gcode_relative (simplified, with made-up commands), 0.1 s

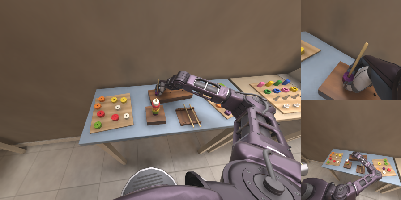R 544 -152 913, 1 36 -93, 100 1 1, 23, tips 12 22 105, 20 57 106, 5 57 106, -8 35 50, -18 34 45. Base. Camera 127 -19 1351, 64 -13 -76, -20 -98 0

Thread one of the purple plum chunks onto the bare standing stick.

G91 G1 X0.0 Y0.0 Z0.0 A0.0 B0.0 C0.0 S7.8
